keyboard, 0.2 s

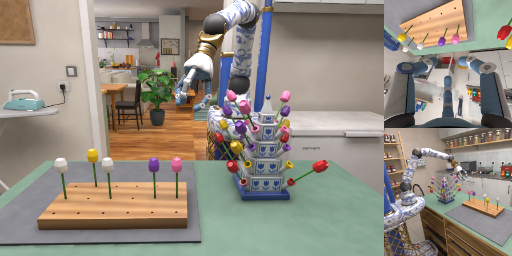R -14 129 695, -33 87 -37, 70 -4 -72, 47, tips 0 -32 147, 28 15 147, -27 15 147. Base. Camera 452, 0 28 96, 100 -1 0

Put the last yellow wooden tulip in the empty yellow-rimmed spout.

> a43 f23 w2 k1 e2 l1
